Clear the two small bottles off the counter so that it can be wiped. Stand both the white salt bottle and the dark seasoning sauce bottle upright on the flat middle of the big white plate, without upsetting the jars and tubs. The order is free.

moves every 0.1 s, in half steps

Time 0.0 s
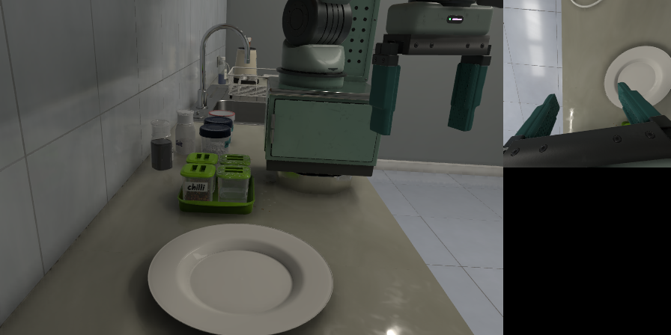C520 R546527357504600498403503476094e560427427

R500500500500500500482
R498504503500504496500
R496510510504512490500
R493518515505520484500
R490524520505524477500
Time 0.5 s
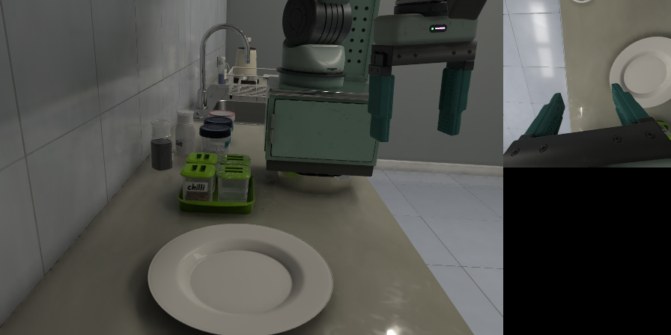C520 R545530360512599499402512486076e557427426

R487526520503526476500
R486526519503528476500
R486526519501530475500
R483526520499530476500
R481528519498530477500
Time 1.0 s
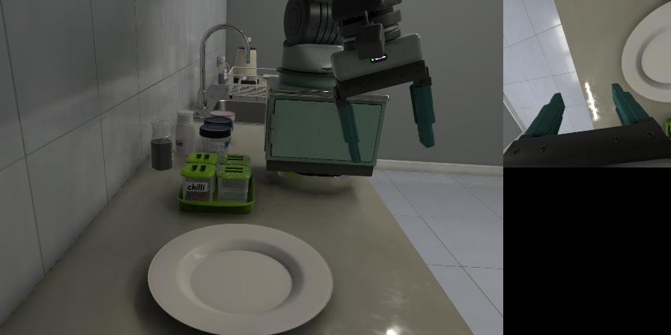C520 R541537365533594494407534512076e548426423

R479530518495530478500
R475532517494532480500
R472532515492532483500
R466538517489534488500
R458542514487536494500
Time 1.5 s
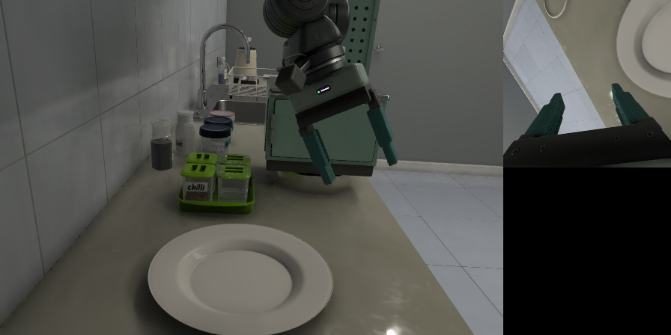C520 R533546369543587475420549535076e537427420

R449544513487534502500
R443546512488534509500
R438548509490532515500e498520477
R434548508493530522500
R433544510495526527500
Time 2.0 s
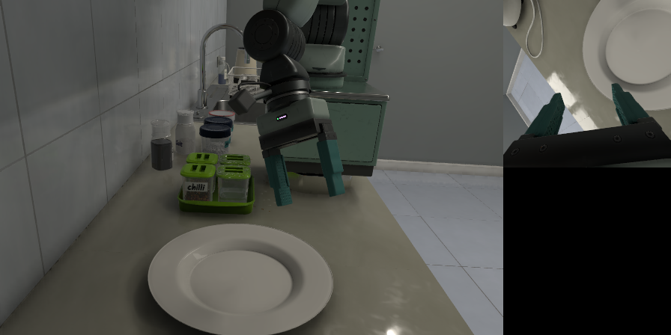C520 R517559372522588457427544553076e533432414

R429542512497526531500
R424540512500524531500
R421538514500522531500
R413536519500520533500
R404536525499518535500
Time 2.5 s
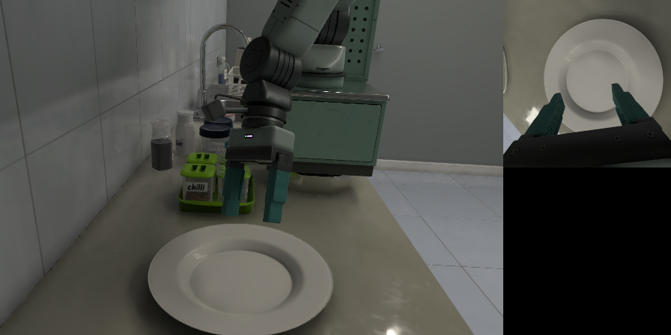C520 R496569377487589456430523567076e541443405

R396532534497512531500e531586451
R399526541494506525500
R399520548492500521500
R404514556492496516500
R408508565493494512500
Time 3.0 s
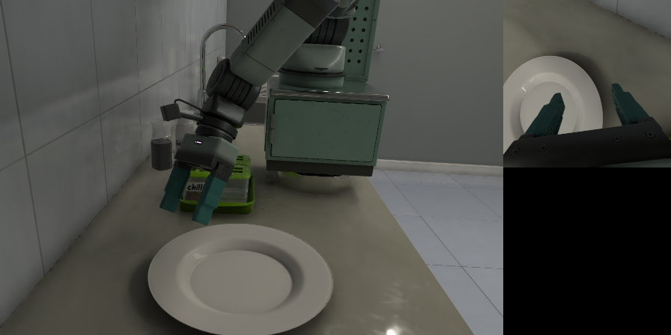C520 R469575390469582452428513568076e538464393

R416502570493492507500
R425496578493490503500e394546493
R433492585494492501500e393540502
R438486591496494502500e391530512
R447482597e397520521
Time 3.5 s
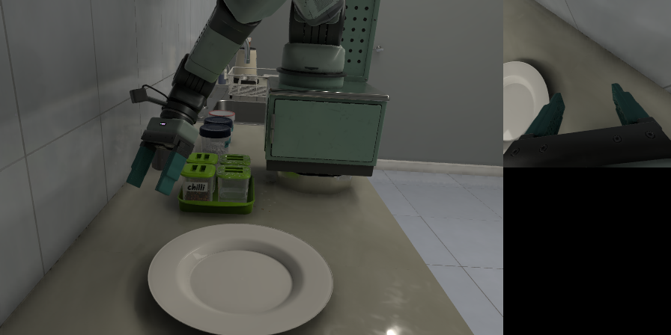C520 R451573412470579446423513562076e510476392

R458478598502500501500e406514526
R464474603503504499500e414508532
R469470606504506500500e420504535
R477468606506508501500e427502537
R480468608507512500500e430498541
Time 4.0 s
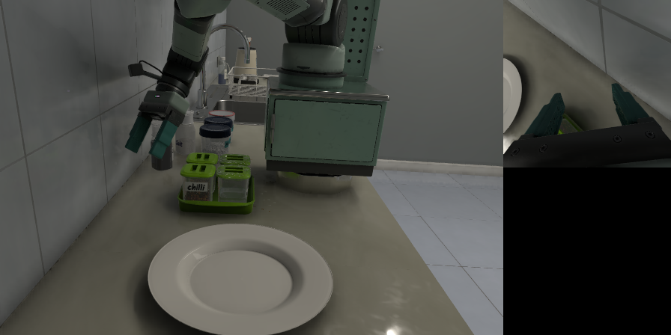C520 R443565440467580450426510566076e487478401

R483468607509514501500e433498543
R486468609509514501500e434498549
R491468610510514499500e435498551
R493470613512516500500e437498555
R494476607512516500500e442502556
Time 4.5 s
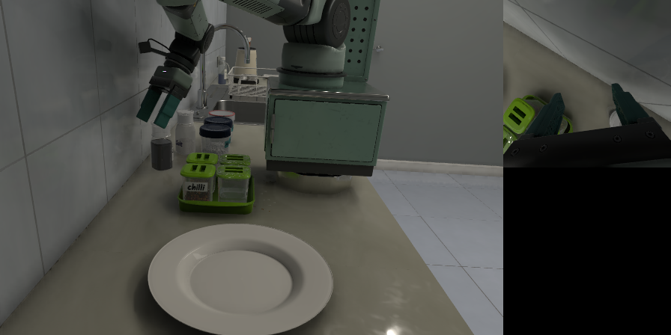C520 R440557469461584463436504576076e470477414

R498486593509514501500e449508551
R499502570507510500500
R501508540504508500500
R501506517
R501502503
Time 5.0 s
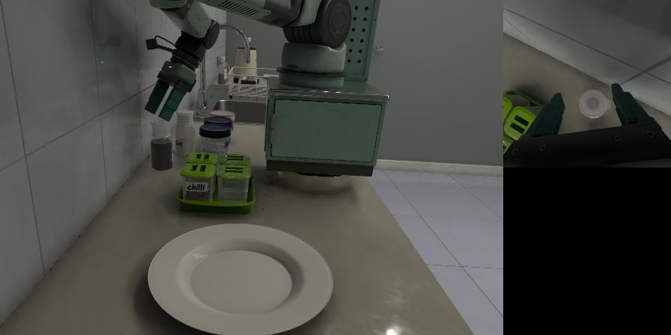C520 R440557482458585469441500581076e461479423

hold
R498500499500500500506
R498512503
R499532509
R501552510e481544512
R500566507e482556510
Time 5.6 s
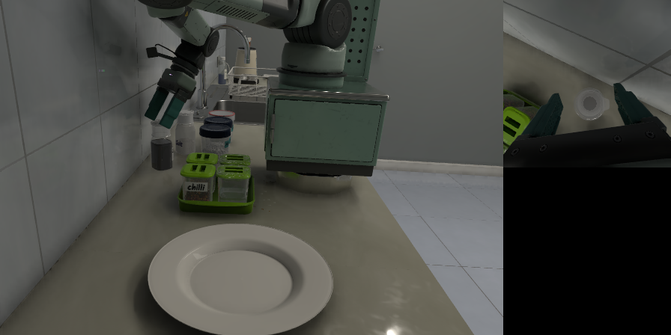C520 R440563484458586469441500581082e458484425

R501566506e486552510
R502560504e490546508
R502548501
R502536501
R502522501
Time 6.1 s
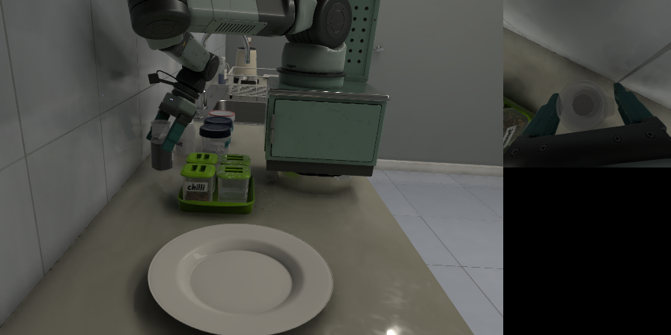C520 R440577484458585469441500581082e455495428

hold
hold
R500500500500500500460
R500500500500500500460
R500500500500500500460
R500500500500500500460
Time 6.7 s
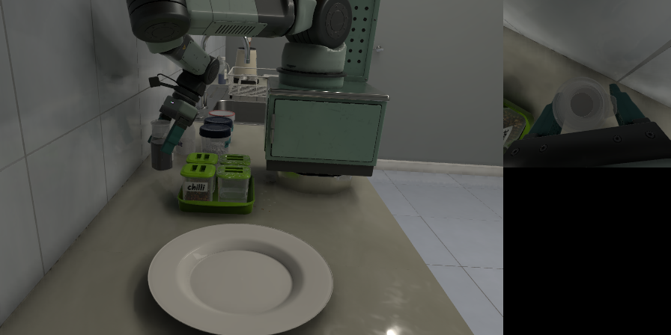C520 R440579484458586469441500581062e455496428

R500500500500500500460
R500500500501500498460
R500500500501500498490
R500500500500500500490
R500500500500500500490
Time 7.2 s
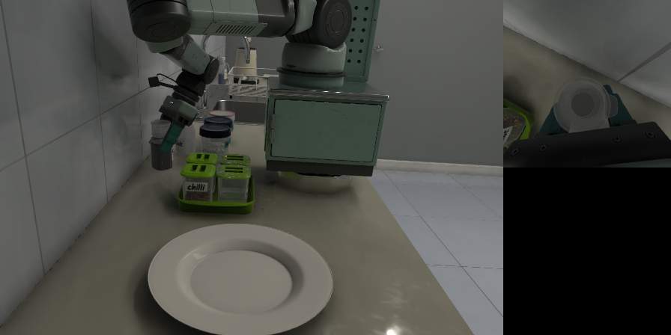C520 R440579484458586470441500581050e455496428

hold
hold
hold
hold
R501480491500498500500
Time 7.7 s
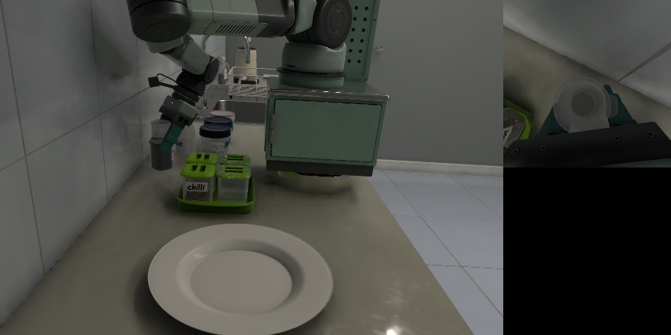C520 R440579484459586470441500581050e455496428

R502460478500494500500e518470476
R504450448500488500500e541458450
R507454420500484500500e562452430
R507466398500480500500e580452420
R505480390500480500500e591460422
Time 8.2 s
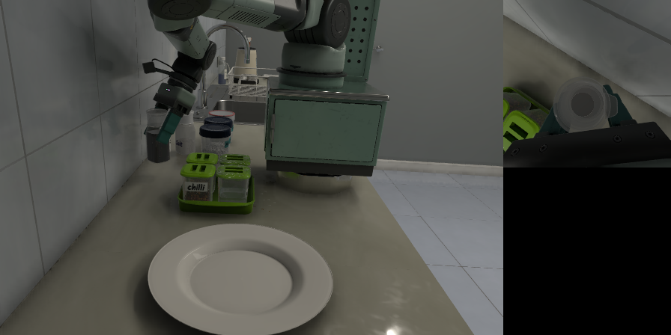C520 R441568468462586466432500574050e468485414

R503494386500480500500e593470431
R501502385500480500500e593476438
R500508387500480500500e588484449
R497510387499482502500e583488457
R500514387499484502500e582490464
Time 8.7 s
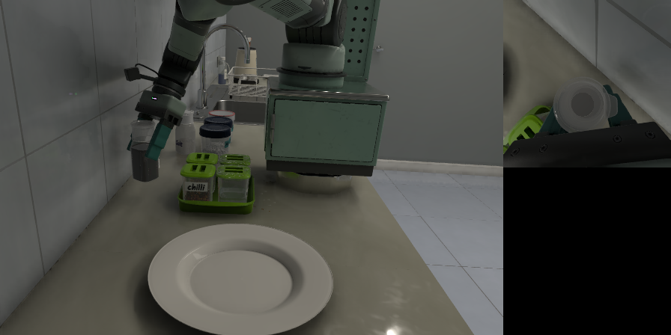C520 R441569438469586459420500560050e492479398

R504514387499486502500e578490469
R515510389499486502500e580488474
R526504394500486500500e581484480
R539496395498488499500e588476484
R553488403498490499500e591470491
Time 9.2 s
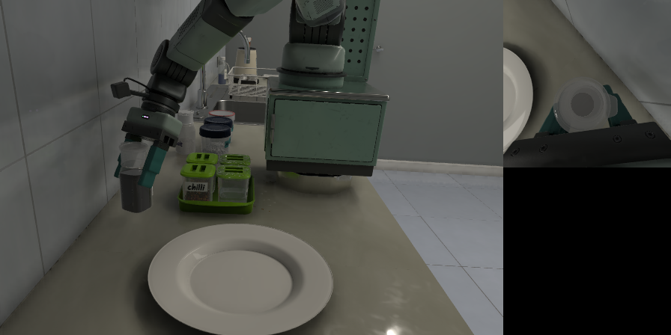C520 R446571409474586455413500550050e514476392

R565482411500490500500
R575480417500492500500
R583480424500494500500
R587480429500494500500e600464517
R591482434501494498500e598468524
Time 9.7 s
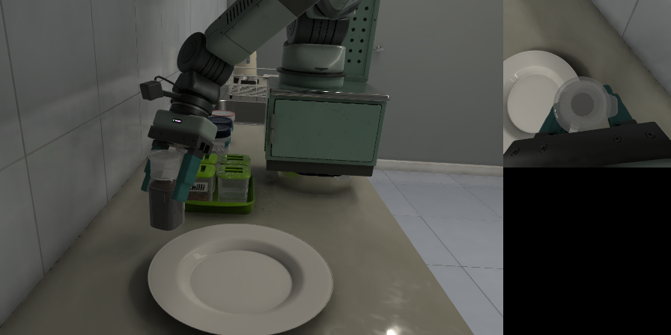C520 R464567389477586454410500544050e540465393

R593486438501494498500
R599492439500494500500
R596498444497494501500
R597504447e576490533
R591510453500496500500e570496532
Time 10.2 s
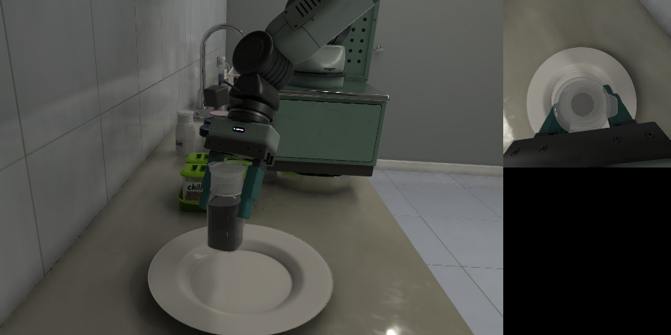C520 R492565371480586452408500539050e563459402

R575518462500496500500e555508522
R548520476e534516509
R524514489
hold
hold
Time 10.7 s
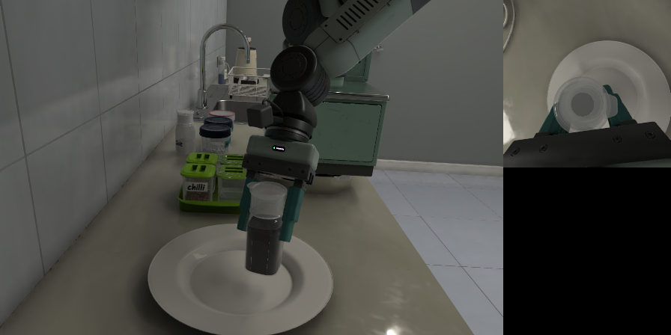C520 R503569365481586452407500538050e572461405

hold
hold
hold
hold
R498498499
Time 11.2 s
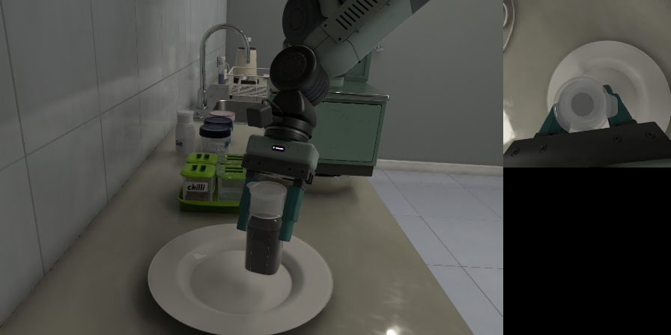C520 R503569365481586452407500538050e571461405

hold
hold
hold
R500516500
R500532500
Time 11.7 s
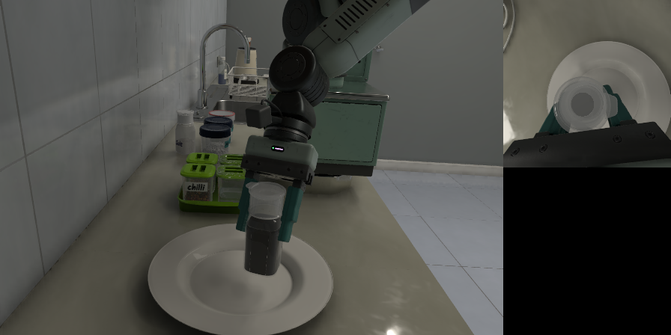C520 R503570365481586452407500538050e571462404

R499534502
R501526503
R500518500
R500512500
R500506500
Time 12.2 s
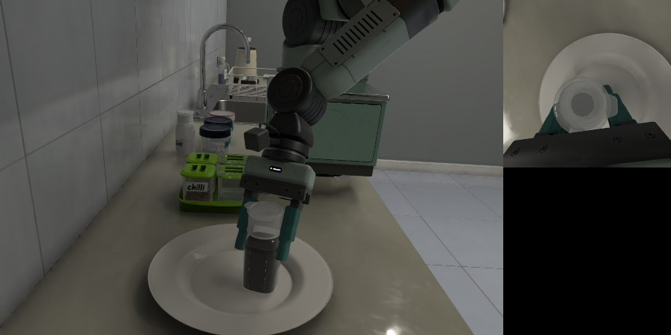C520 R503577365481586452407500538050e572469401

hold
hold
R500502500500500500526
hold
hold
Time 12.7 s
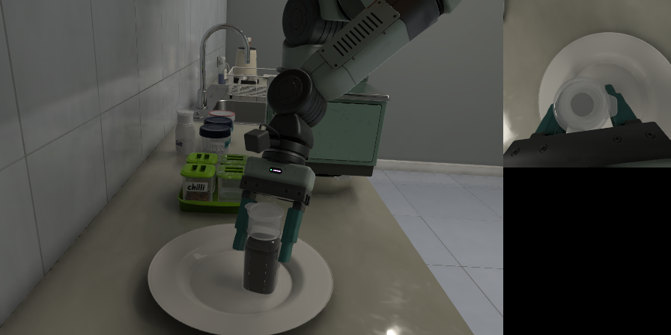C520 R503577365481586452407500538064e572470401

R500500500
hold
hold
hold
hold
R503478507
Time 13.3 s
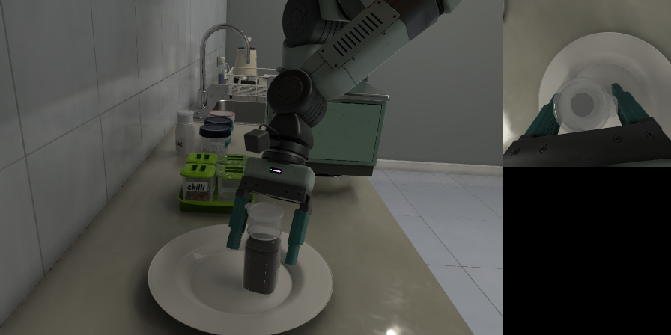C520 R503577365481586452407500538076e572470401

R507454516
R514430527498504499500
R512420538498512499500e510414551
R497424554497522498500e507420554
R474442564495530497500e497440538
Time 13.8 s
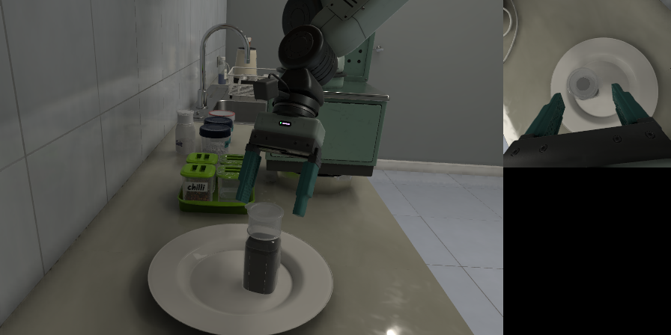C520 R505560374477585452411502545076e574451412

R441468565497534498500e480474506
R415492558496534500500e462506474
R399508553496532502500
R398514550496528502500
R396518553496524502500
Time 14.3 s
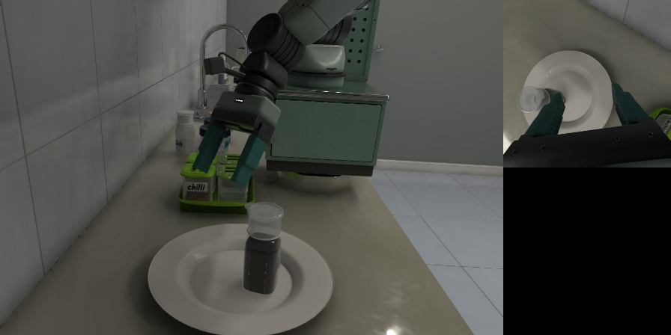C520 R483557389464583457428504569076e563453405

R402522555497522501500
R404526560499522502500e413554451
R409528566497520501500e410560456
R417528573497516501500
R424528580497516501500
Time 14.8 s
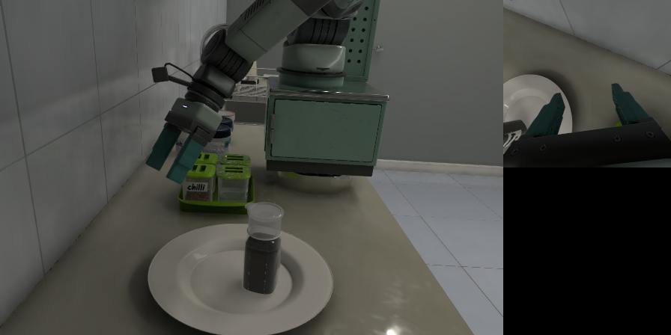C520 R458564406456582463442506581076e538466393

R435530585497514501500
R443532592496514500500e386564490
R451528597497512498500e387562500
R460526602497512498500e384560513
R468524605497512498500e382556523
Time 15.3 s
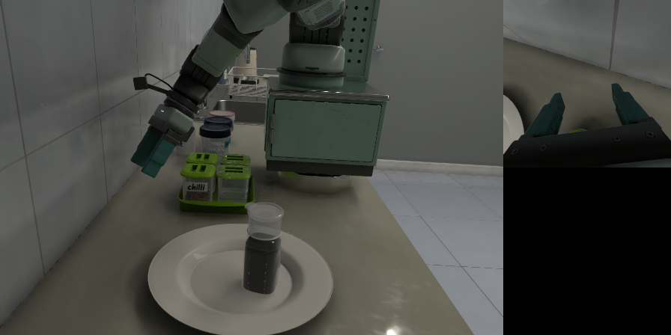C520 R444572431453581466452509587076e508482391

R472522610497512498500e379556535
R476516610498512496500e384550546
R482510609499514497500e393542554
R485502611499516497500e399534560
R489494616499518497500e403528569
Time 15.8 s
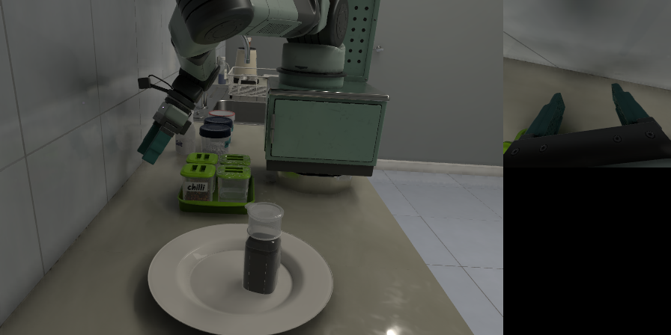C520 R438575461451582470464512592076e478495404

R491484612501520498500e414516569
R494474612502522497500e426506569
R495464610503526495500e437492567
R498456605505528496500e449482560
R499446603507532497500e459472555
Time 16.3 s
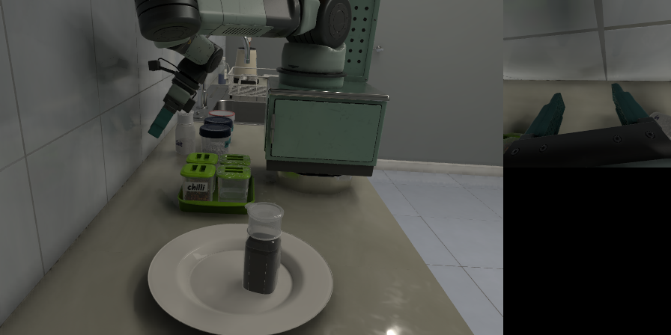C520 R437568490448584483485511598076e459495422

R503442601508534495500e467466550
R505440598509534494500e475462541
R508440592509536494500e481464535
R513450586509536494500e486474529
R516466576509534494500e488486523
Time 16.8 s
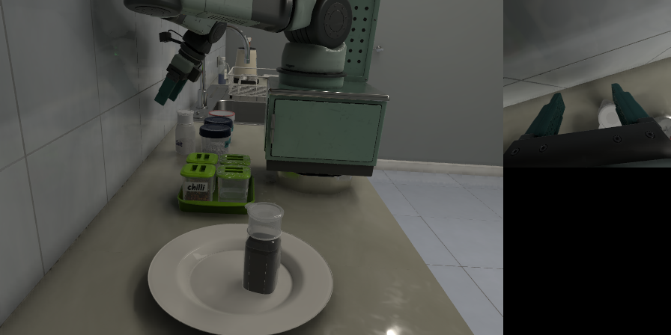C520 R439552515451587505517504598076e452486434

R518498551506524494500e490506515
R518522528505516496500e492522509
R511524509
hold
hold
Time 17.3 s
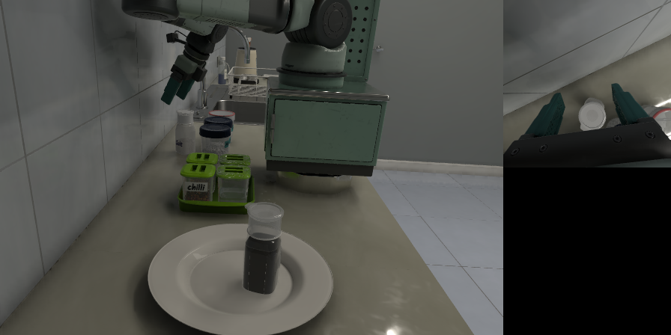C520 R442554523455588514530500595076e451488436

hold
hold
R507522500
R515546498
R519564496e494552506
R519572496e495560504
